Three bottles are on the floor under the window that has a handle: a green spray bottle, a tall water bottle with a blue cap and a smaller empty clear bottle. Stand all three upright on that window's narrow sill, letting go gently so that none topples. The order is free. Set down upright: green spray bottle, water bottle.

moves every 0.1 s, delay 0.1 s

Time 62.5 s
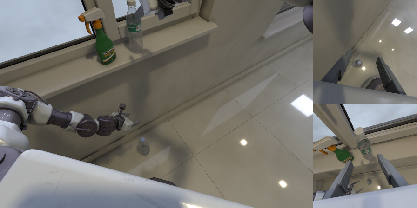C557 R487569391457566562583501556068e567520310 L466693352540574554581499441068e393590308

R501503498 L506542493
R501503498 L503535493
R500502499 L501529494e520520496
L501521495
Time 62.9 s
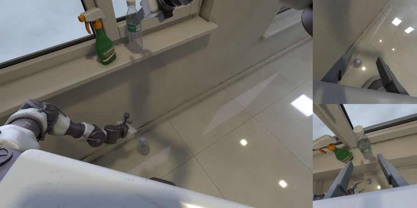C557 R487571391457566562583501556068e567521310 L468710349540574554581500441068e403603305

R501500499 L500515496
L500507498
hold
hold
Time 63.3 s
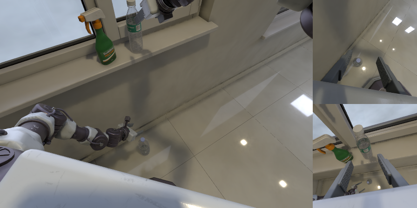C557 R487571391457566562583501556068e567522310 L468715348540574554581500441068e407608304

L500499499
hold
hold
hold
R501499497 L499500500
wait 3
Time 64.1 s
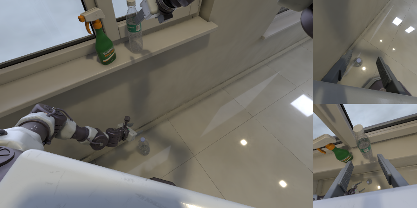C557 R487571391457566562583501556068e567522310 L467716349540574554581500441068e407608304

R502500498 L501500499
R501503498e499505501 L501503499e501505500
R501509498e498510501 L500508499e501510500
R501514499e498516501 L500514499e501516501
R501518499e498521501 L500518499e501520501
